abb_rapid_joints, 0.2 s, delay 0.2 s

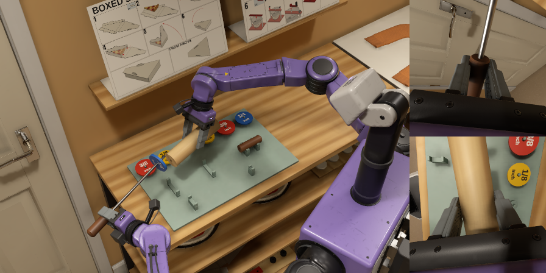R joints 104 25 73 67 96 84 -70, 626 -83 162, 5 34 -94, 99 -13 0, 51. L joints 104 70 61 114 -6 43 0, 644 293 174, 95 -8 -31, -31 -10 -94, 27. Torso joints 754. Base. Camera -110 776 1365, 43 -54 -73, -81 -59 -4
T_ROB_R: MoveAbsJ [104.1,24.9,73.1,66.7,95.9,84.1,-70.4], vmax, fine, tool0;
T_ROB_R: g_MoveTo 51.4;
T_ROB_L: MoveAbsJ [104.1,69.8,60.6,114.4,-5.8,43.3,0.5], vmax, fine, tool0;
T_ROB_L: g_MoveTo 26.9;
Set_torso [754.5];
Set_base [0.0,0.0,0.0];

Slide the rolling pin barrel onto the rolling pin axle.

T_ROB_R: MoveAbsJ [109.0,18.0,72.9,57.7,96.6,94.9,-80.1], vmax, fine, tool0;
T_ROB_R: g_MoveTo 41.3;
T_ROB_L: MoveAbsJ [104.1,69.9,60.6,114.6,-5.9,43.4,0.5], vmax, fine, tool0;
T_ROB_L: g_MoveTo 17.0;
